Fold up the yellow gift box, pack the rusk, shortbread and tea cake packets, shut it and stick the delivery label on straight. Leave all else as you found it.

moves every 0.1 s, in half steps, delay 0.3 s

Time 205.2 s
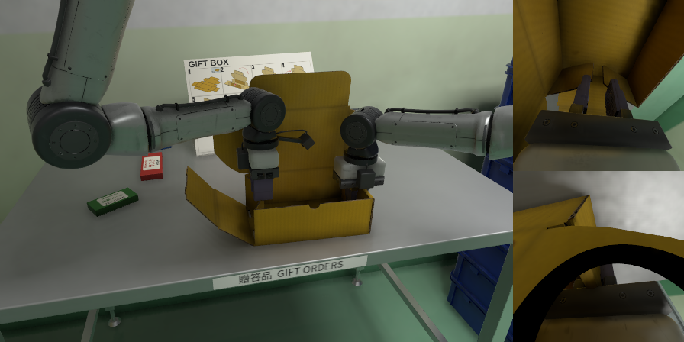C526 R556607431500600500599500514009e620542384 L504594424500600500515500401027e435539381

L438446490498436489500
L426456490498430489500
L426468490494430484500
L433476490492432478500
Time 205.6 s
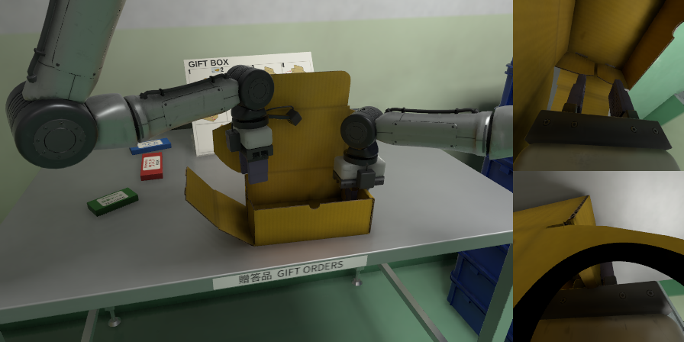C526 R556607431500600500599500514009e620542385 L499582423505600500538498408044e431537377

L437480488490434477500
L436484490490434477500
L431490491490438477500e457434442
L424498489489442475500e456428446
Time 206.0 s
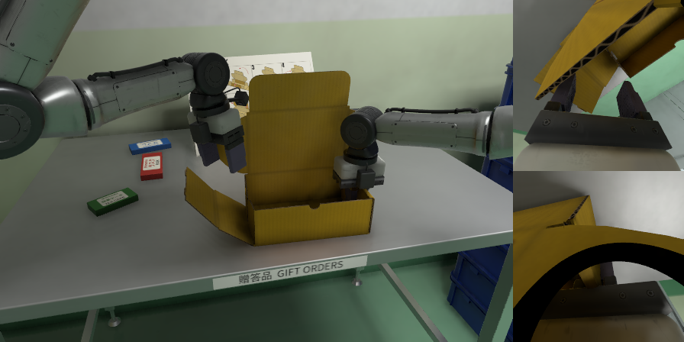C526 R556607431500600500599500514009e620542385 L484575421518598501577487438067e420527364

L415510484487450476500
L407522485486458478500
L409536486485458476500
L421552489486458472500
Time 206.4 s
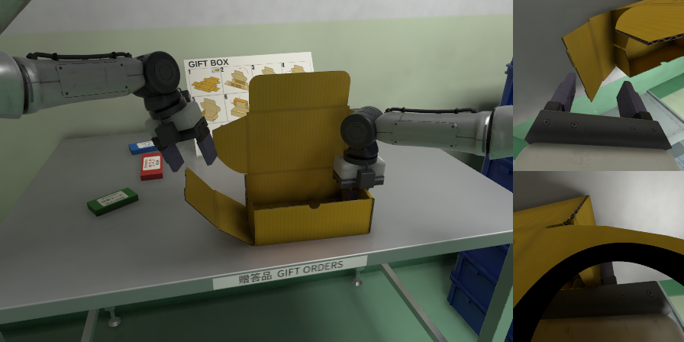C526 R556607431500600500599500514009e620542385 L470573419534594504592468478067e411513352

L454572492493470464500e513512491
L492586499499486459500e540556497
L538580507503496463500
L567560510503500473500
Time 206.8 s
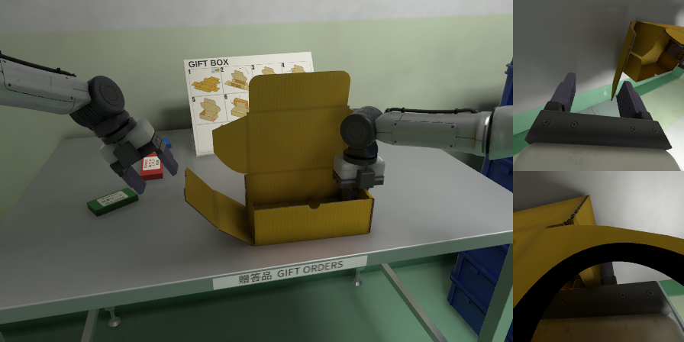C526 R556607431500600500599500514009e620542385 L452582416550587507586450509067e403500348

L572520509503500485500
L563482509502500493500
L559468507502500493500
L564474510502500487500
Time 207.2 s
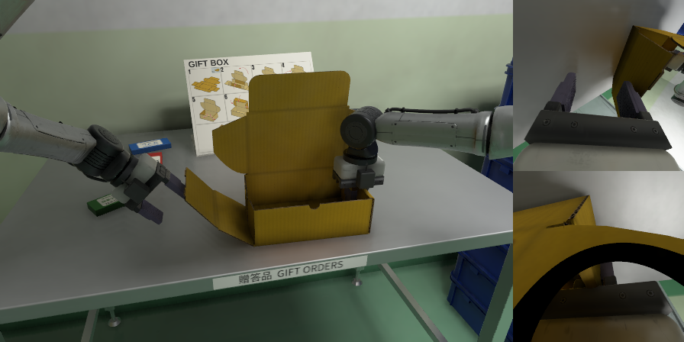C526 R556607431500600500599500514009e620542385 L459596417568573510572432511067e413514349

L569482509503500485500
L569486509502500487500
L569494509
L576500511
